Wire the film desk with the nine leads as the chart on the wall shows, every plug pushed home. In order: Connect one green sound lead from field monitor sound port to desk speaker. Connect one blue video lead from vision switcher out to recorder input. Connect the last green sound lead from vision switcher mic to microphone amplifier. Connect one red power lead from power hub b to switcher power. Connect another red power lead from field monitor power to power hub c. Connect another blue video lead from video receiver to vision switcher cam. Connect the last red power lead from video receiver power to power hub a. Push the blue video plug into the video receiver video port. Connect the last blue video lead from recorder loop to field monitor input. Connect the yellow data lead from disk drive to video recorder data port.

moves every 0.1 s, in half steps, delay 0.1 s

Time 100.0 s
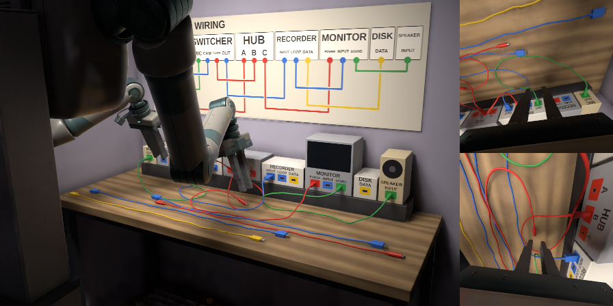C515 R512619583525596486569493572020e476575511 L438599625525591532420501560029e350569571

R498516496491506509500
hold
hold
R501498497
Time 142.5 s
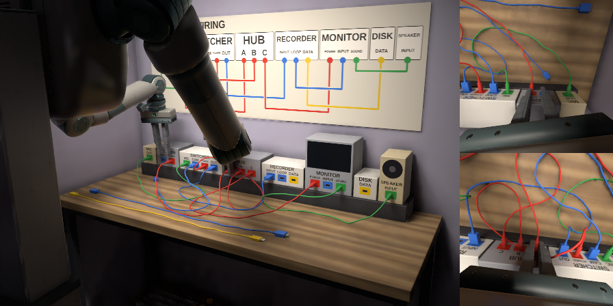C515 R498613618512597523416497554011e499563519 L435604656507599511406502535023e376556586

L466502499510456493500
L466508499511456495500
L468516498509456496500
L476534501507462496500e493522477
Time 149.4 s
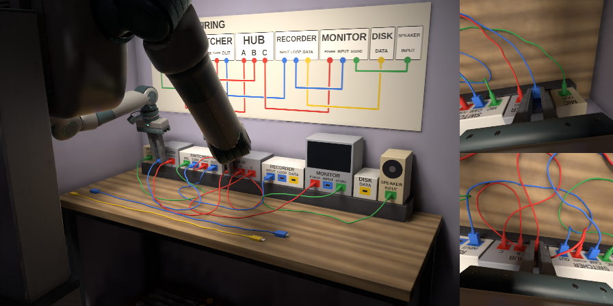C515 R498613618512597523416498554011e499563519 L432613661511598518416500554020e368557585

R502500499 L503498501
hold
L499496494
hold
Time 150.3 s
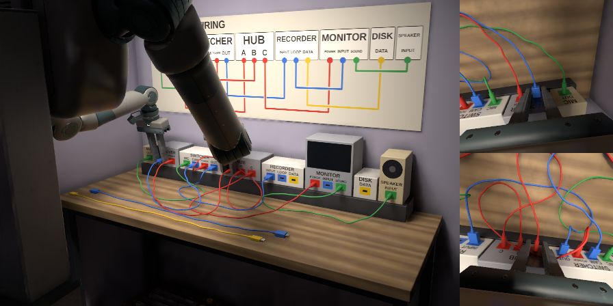C515 R498613619512596523416498554030e499563519 L432613662512598519416500554029e368557585

hold
hold
R501498497
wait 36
R500494496 L501494497
R499482494 L497480495
R499466485501502502500 L493466490500498500500
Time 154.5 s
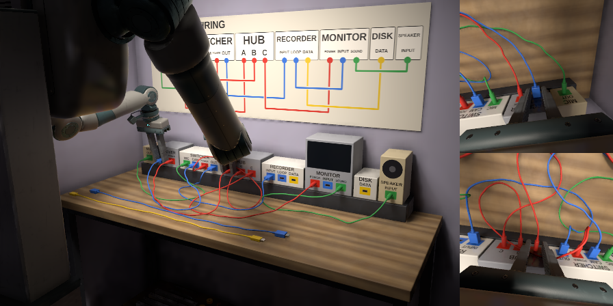C515 R498613619512596523416498554030e499563519 L432613662512598519416500554029e368557585

R508460458502514504500e517512480 L476460478498486496500
R518464429504526504500e520528454 L458466465497472495500
R531482404504538504500e520544432 L443480457498462492500
R539498394505544506500 L438494455498456492500
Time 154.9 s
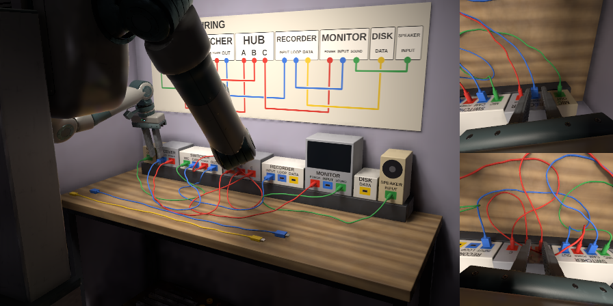C515 R500607611513596524421495561030e501565515 L427607658512597519411502546029e364559584

R543508389505548506500 L438506455497454490500
R546512390505548506500 L437512458497452490500e455538453
R546514390507548505500 L435514459499452489500
R545514388506548504500 L434514457500452491500
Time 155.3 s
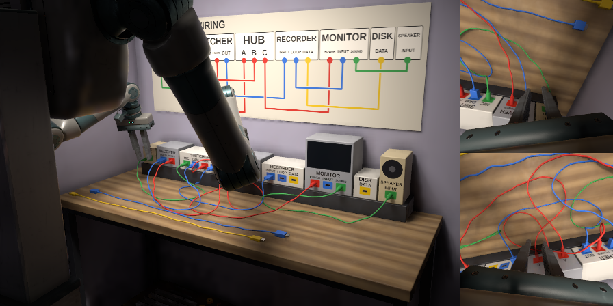C515 R507608593516596524441490580030e503574500 L417608651512597522402508520029e356566576

R544514387508550503500 L436512456502452490500
R544512387508550503500 L436510456502452490500
R545512388508550503500 L436512456502452490500
R546512390508548503500 L437512458503452492500
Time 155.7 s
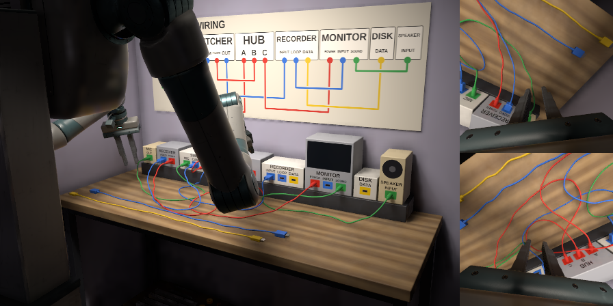C515 R514610574520595524467484593030e502582483 L405610644512596526401514492029e348573566

R544514391507548501500 L437512458505454491500
R545514388507548501500e482520409 L435512459505454491500
R545512388508550498500e479516408 L434512457505452491500
R545512388508550498500 L434512457505452493500
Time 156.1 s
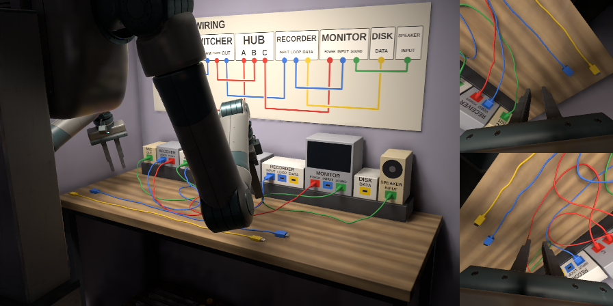C515 R521613556525594522494479598030e498587467 L394612637510595531408521466029e342579554

R543512389508548498500 L435512459506452495500
R543514389508548498500 L437514458506452495500
R543516394505548497500 L438516460505452497500
R540520400501548497500 L441520462503452501500
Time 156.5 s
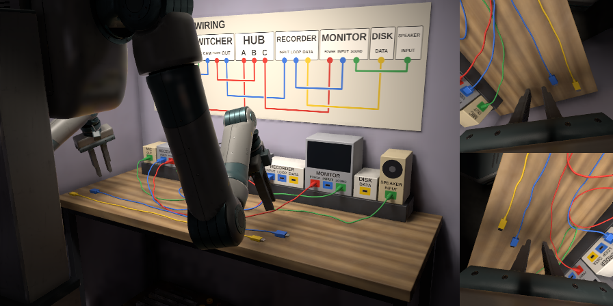C515 R528615539531593519519474595030e493589451 L385614631505593535421525445029e340584541

R533526419492546502500e476504478 L451526469496454506500
R523532439485540505500 L463532476490458512500
R514530464481530507500 L479530484487468513500
R505524484483520506500 L489524492488480512500
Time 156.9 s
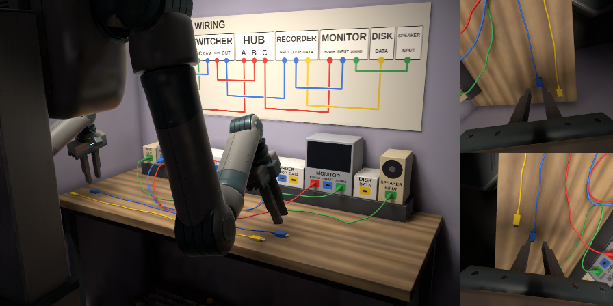C515 R534620524534594506546478586030e488590445 L375620626492594533440522423029e343587533

R501512493489512505500 L495512494493490508500
R498504496
L497498495498498501500
hold
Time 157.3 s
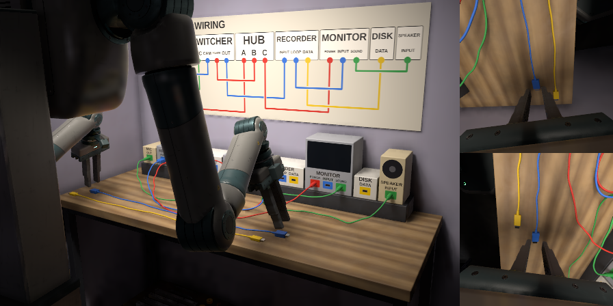C515 R534622523531595498552485584030e487590450 L374622625486595528444516419029e346587535

hold
hold
hold
hold
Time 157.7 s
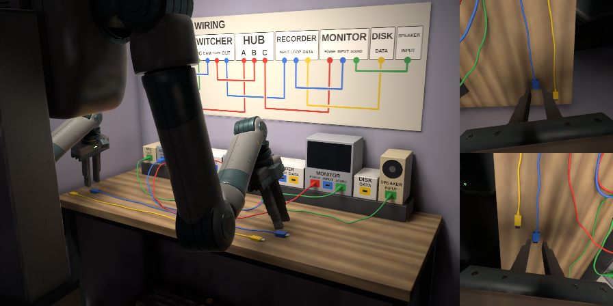C515 R534622523531595498552485584030e487590450 L374622625486595528444515418029e347587535

L497500499
hold
R499500498
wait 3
R497498499 L497498499
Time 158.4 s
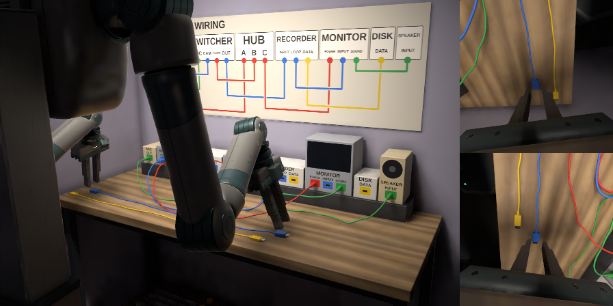C515 R534623523531595498552485584030e487590450 L374622625486595528444515418029e347587535

R496498502 L493498499 B500499499
R493498508500498500500 L487498500500498500500 B499498496
R488498517500496500500 L478498500 B499497494
R483498524 L470498499500496500500 B499496491
R479498533500494500500 L460498500500494500500e475496499 B498494489
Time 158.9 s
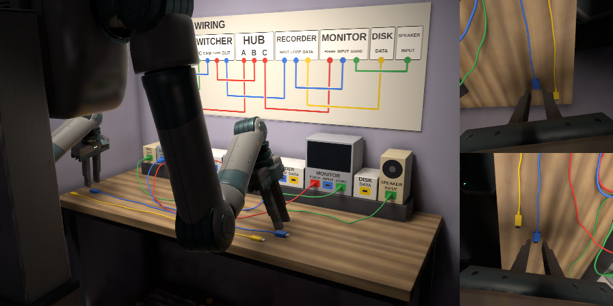C515 R534622522531595498553485584030e487590449 L374622625486595528444515419029e347586535

R474500541500494500500 L452498502500492500500 B497493486
R470498545500492500500 L443496503500492500500 B497492485
R463498550502492499500 L436496503500492500500 B497491483
R461498556502490499500e494500542 L429498503500490500500 B497490481
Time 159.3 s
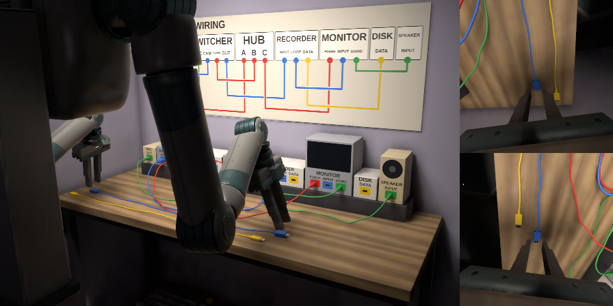C515 R535623522531595497553485584030e487590449 L375622625486595528444515419029e347586535

R457500562500490500500e494498545 L423498503501490502500 B497490479
R456500566500488500500 L416498504501488502500 B496489478
R453498569500488500500 L413498504500488500500 B496488478
R452498569501488502500 L412498504500488500500 B496488478
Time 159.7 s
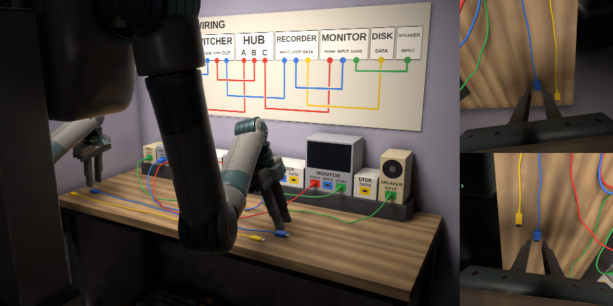C515 R535623521532595497553485583030e489590448 L376622625486595528443515419029e349585534

R451498571501488502500 L411496504503488501500e452490493 B496489477
R453498572501488502500 L413498504501488502500 B496489477
R453498571502488499500 L412498504500488500500 B496488477
R452498569502488499500e488492547 L414496505500490500500 B496489478
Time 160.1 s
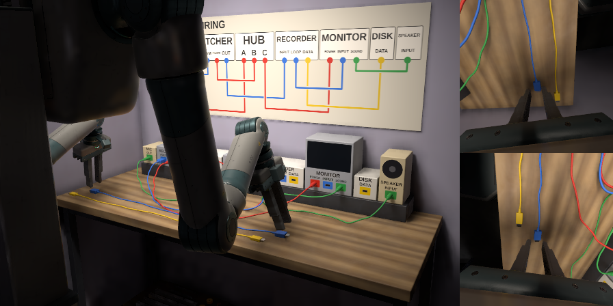C515 R535622521531595497553485583030e488589448 L376623625486595528444516419029e350583533

R456498564502488499500 L418496503500490500500 B496490479
R458498562501490502500 L423496503501490502500 B497490481
R461498556501490502500 L427498503500490500500 B497490482
R466498553501492502500 L436498502500492500500 B497492484
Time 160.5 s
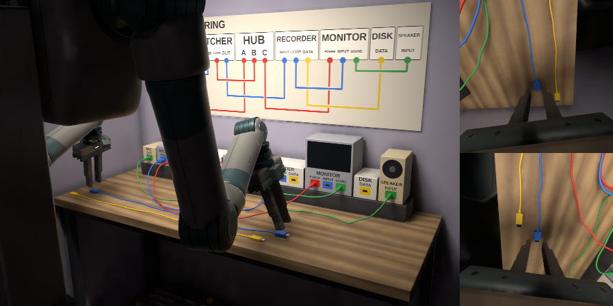C515 R535622521532595497553485584030e489588447 L376622625486595528443516419029e351582532

R470500545500492500500 L443498502500492500500 B497493486
R472498538500494500500 L450498502501494501500 B498494488
R477498532500494500500 L459496503501494501500 B499495490
R484498524 L469496502 B499496492
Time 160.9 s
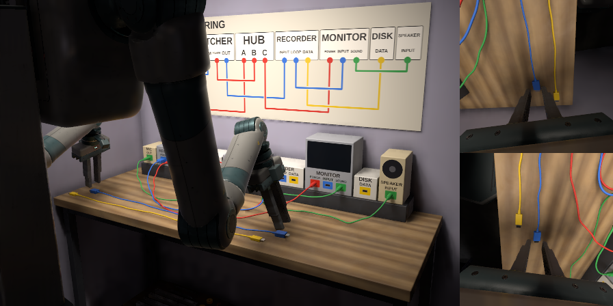C515 R534623522531595497553485584030e488587448 L375623625486595528444515419029e352580531

R490500515 L479498501500496500500 B499497495
R493498507503498500500 L487498498
hold
R497498500
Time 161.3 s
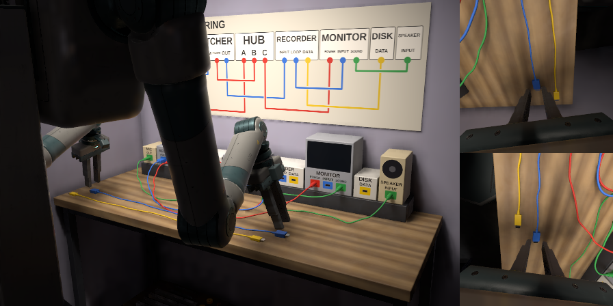C515 R534622523531595498553485584030e488586448 L375623625486595528444515419029e353580530

R499498499500500500500
hold
hold
R499502499497498503500 L503500497497500503500
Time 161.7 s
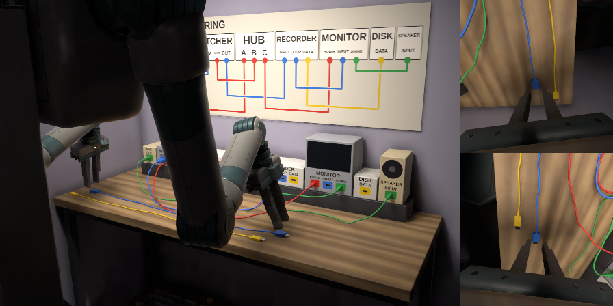C515 R534622523531595498552485584030e488586448 L374623625486595528444515418029e352580530

R497506500493496504500 L504504496493498504500
R496514501486494508500 L510512496487496510500
R494520503480492511500 L514518495481496512500
R496526504483492511500 L513522496481496512500
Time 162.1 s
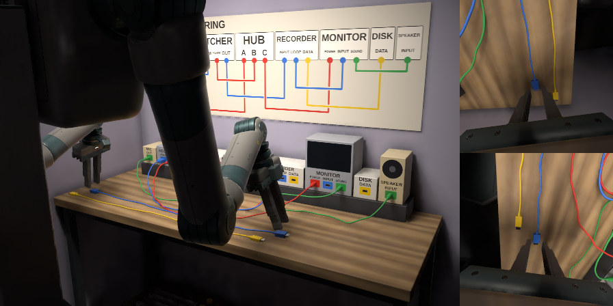C515 R533624523529596495551489585030e488585450 L375624625483596524445511417029e354580533

R496528501486494508500 L509524494486498508500
R497528500 L504524496
R497524497 L501522496
L499514496
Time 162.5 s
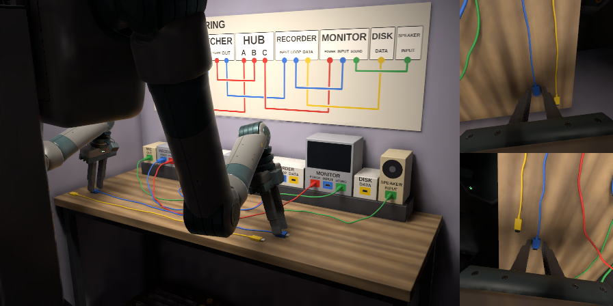C515 R533629524525596487548500588030e490584454 L376628625477596515446500416029e358579538

L500506497
hold
hold
R500500497
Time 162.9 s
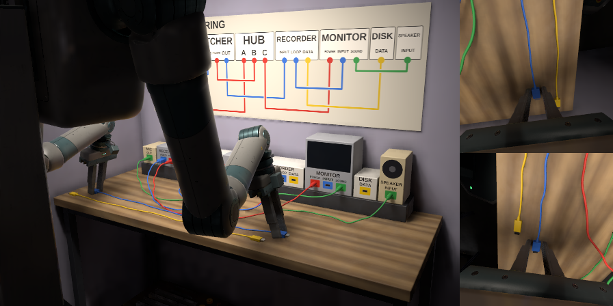C515 R533630524524596487548500588030e490584454 L376630625477596515446500416029e359579537

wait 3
L501496496
hold
L501496496
hold
hold
R500500497500500500471 L500496497500500500471
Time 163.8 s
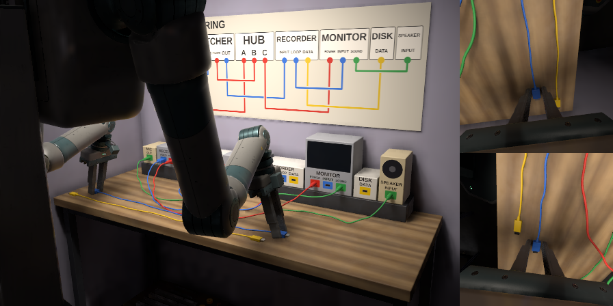C515 R533630524524596487548500588029e490584454 L377630624477596515446500416029e359580537

hold
hold
hold
R500494500503500500500 L501492499503500500500
R499484501509500497500 L503482497507500496500
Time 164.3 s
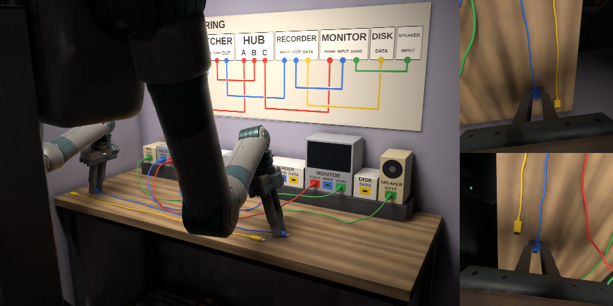C515 R533630524524596487548500588020e490584454 L377630624477596515446500416020e359580537

R499466504517500492500 L507464496516500490500
R498444507526498486500 L514442497524502485500
R508432523529494484500e500508477 L538432505527506482500
R527436546524490488500e523496503 L569436522524510485500
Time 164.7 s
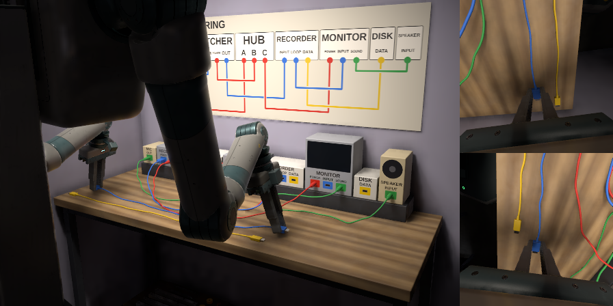C515 R532626525528596495548491587020e488585451 L378625625482596522446509416020e357580533

R547448569517486492500e543482533 L598448536517516489500
R561460583510482496500e553472552 L618460547510518493500
R563466589509480497500e557466559 L624464550506520494500
R563466589509480497500e557462559 L624464550504522496500
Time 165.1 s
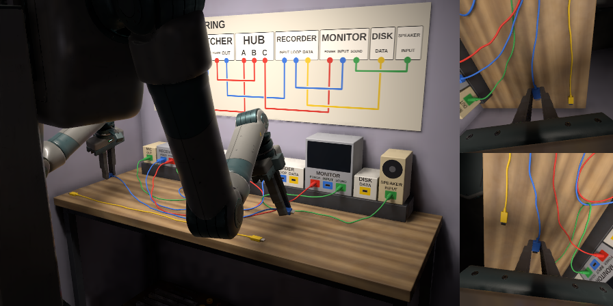C515 R539617535534594508540478589020e493583454 L392616629491594534441522423020e362581535

R561464586509478497500e557460559 L622464546504522496500
R561464583507478499500e558456558 L624462542506522494500
R559466579504476499500 L627464531504524496500
R557470573504474499500 L630462516503528497500
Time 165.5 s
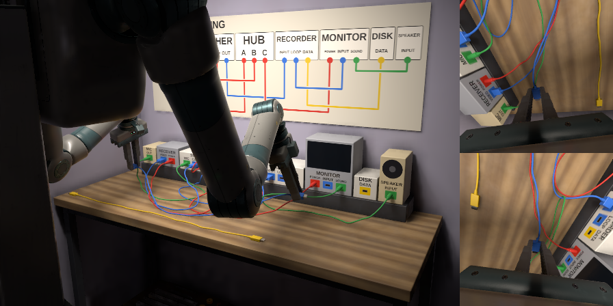C515 R550611550533593515529475592020e503577463 L413611638497593537432525431020e373579546

R550476560503472500500 L630462497501532499500e560484539
R540480545500468500500 L626460473500534500500e555488531
R529484527497466500500 L618462450499534501500e551492521
R520488514494466500500 L610464430496536504500
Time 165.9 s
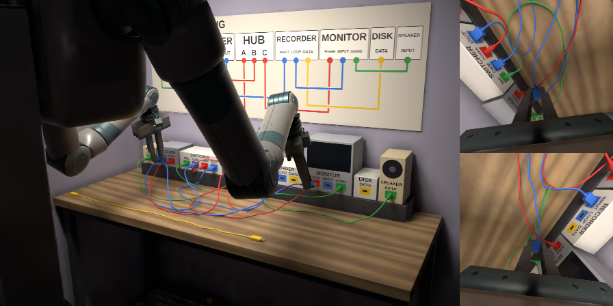C515 R559607562530593521513474596020e512570470 L435605639504593538421526444020e384577553

R514492503494466500500 L605464416496536507500
R511496497493466501500 L601468408496538507500
R509498494492466500500 L599468407496536507500
R509498492492466500500 L598468406496536507500
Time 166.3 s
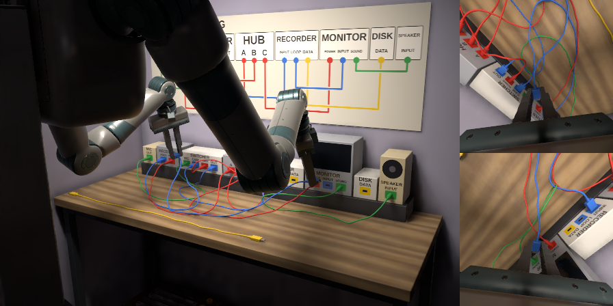C515 R562606564526594523494478597020e518567470 L454599626509593535410523462020e392577554

R506500492490464498500 L599470407497536508500
R506498492492464497500 L602476410497538508500
R509498492492464497500 L606486414498538510500e571488504
R509498492492464497500 L613496421498538510500e573484504
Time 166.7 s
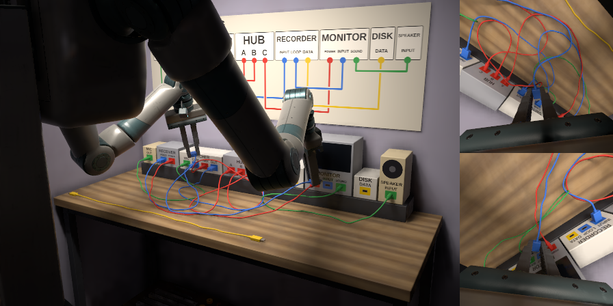C515 R563606563522595523473483595020e523565469 L471595611511594531403517482020e402577553

R507498493492466497500 L617506431498538510500
R509498492492466497500 L621516439497536508500
R509498492493466496500 L621522444500536508500
R507498493493464496500 L624526447501536507500
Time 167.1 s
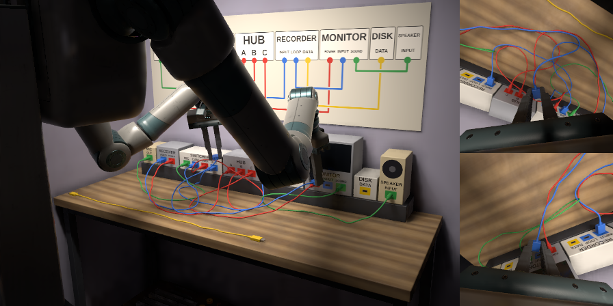C515 R564606562519596522454489588020e527563468 L490595599511595527401511503020e415574553

R506498492493466496500 L624528447501538507500
R506498492493466496500 L623528448501538507500
R504498493494466494500 L623528448501536507500
R507498493494466494500 L624528450503536506500
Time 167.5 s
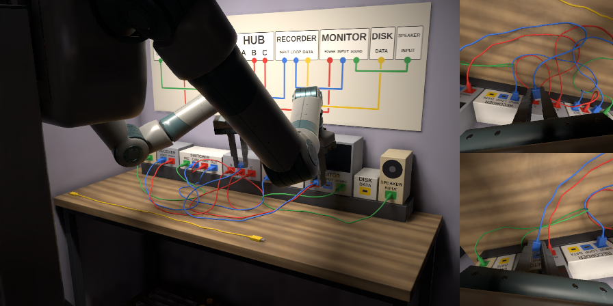C515 R566607561517596522437494577020e531561467 L512601590511596525403505525020e429570551

R511504500494466494500 L612532461503536506500
R515518513496468496500 L595538480503534503500
R518528522497472497500 L569542503501530501500
R517532526500478497500 L542540518501522499500
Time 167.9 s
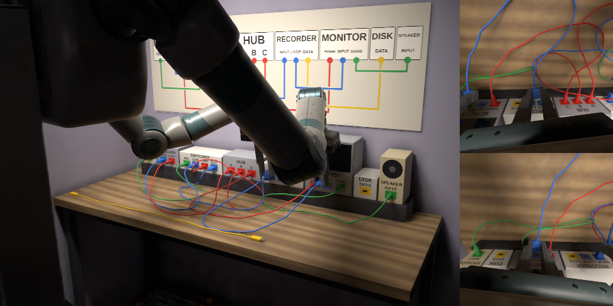C515 R568608561516596522422499563020e534559466 L531606583512596524410500544020e443564549

R511524520501486499500 L521530519501516499500
R504514513
R500504503 L501504504
hold
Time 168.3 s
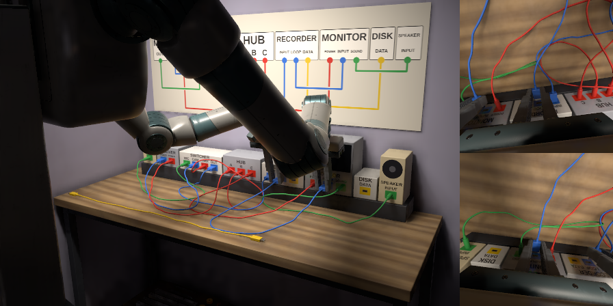C515 R570613565514596523416499555020e535557468 L537612586514596524416499554020e445562549

hold
hold
hold
hold
L496498499
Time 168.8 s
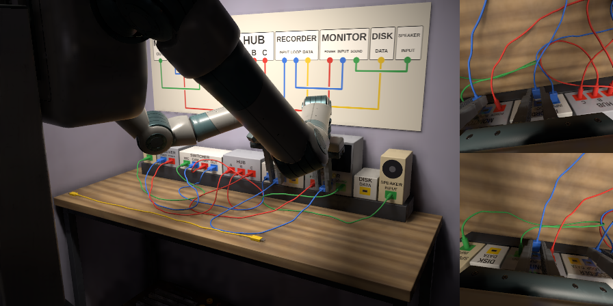C515 R571613565514596523416499555020e535557468 L537612586515596524416500554020e446562550

R496496499 L494498500
hold
hold
hold
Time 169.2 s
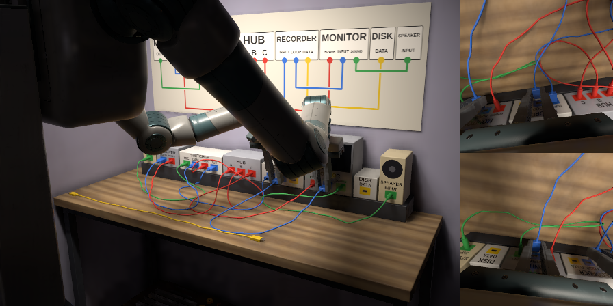C515 R570613565514596523416499555020e535557468 L537613586515596524416500554020e445562550

R503498506499498499500 L503500506497500500500
R507500513497498500500 L507500513496500501500
R510500519 L511500520
R511498520 L512498521
R511498520 L512498521
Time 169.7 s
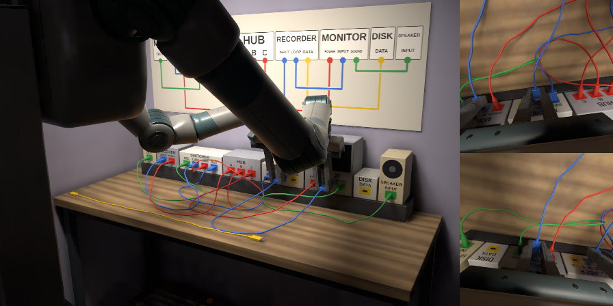C515 R571613567514596523416500554020e535555471 L538613588514596522416500554020e447560551

R512498521 L512500521
R515498524 L515500524
R517498526 L516500529
R515500524 L517500526
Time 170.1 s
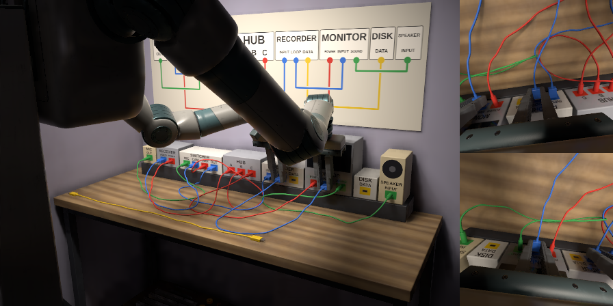C515 R573613569513597521416500554020e535551475 L539613590513597521416500554020e450557552

hold
R505500511 L507500510
R500498503 L501500504
R500498500 L501500501
